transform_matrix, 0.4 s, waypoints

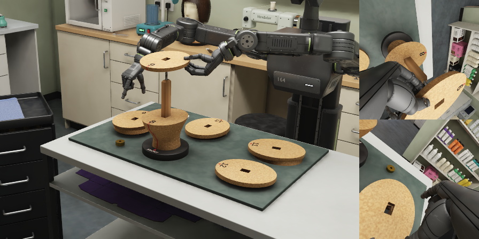R 571 -457 996, 1 0 -100, 99 -17 1, 60, tips 13 -10 103, 13 89 104, 5 37 62, -8 34 55, -18 33 50. L 651 -160 1184, 52 -85 12, -16 4 99, 8, tips 13 -27 105, 17 -49 105, 3 -47 105, -10 -44 102, -23 -45 92. Base. Camera 1923 733 1591, -76 -54 -36, -59 81 2
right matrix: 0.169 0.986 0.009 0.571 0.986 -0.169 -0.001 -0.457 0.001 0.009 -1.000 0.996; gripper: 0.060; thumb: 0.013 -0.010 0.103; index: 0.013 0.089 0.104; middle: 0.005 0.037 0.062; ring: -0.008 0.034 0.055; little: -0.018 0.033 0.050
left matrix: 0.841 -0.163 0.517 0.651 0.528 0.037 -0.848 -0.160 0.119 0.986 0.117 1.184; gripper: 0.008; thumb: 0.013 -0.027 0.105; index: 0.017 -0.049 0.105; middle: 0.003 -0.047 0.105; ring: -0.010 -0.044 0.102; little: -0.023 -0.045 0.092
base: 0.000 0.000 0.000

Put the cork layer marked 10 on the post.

right matrix: 0.169 0.986 0.009 0.553 0.986 -0.169 -0.001 -0.431 0.001 0.009 -1.000 0.957; middle: 0.005 0.036 0.062; little: -0.017 0.033 0.050
left matrix: 0.831 -0.226 0.508 0.653 0.522 0.001 -0.853 -0.159 0.193 0.974 0.119 1.158; gripper: 0.000; thumb: 0.011 -0.042 0.100; index: 0.017 -0.042 0.103; middle: 0.003 -0.041 0.103; ring: -0.010 -0.043 0.102
